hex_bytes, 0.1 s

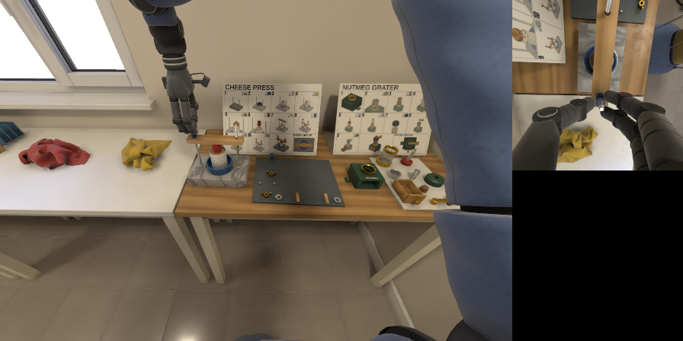R -218 317 568, 0 100 -1, -6 -1 -100, 11, tips 0 -16 177, 15 19 178, -15 16 178. Base. Head -6 42. Camera 1349, 0 68 74, 100 0 0

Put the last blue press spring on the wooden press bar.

8577E674281D7FF800C4E8007E380180080080080081E800800800800800800
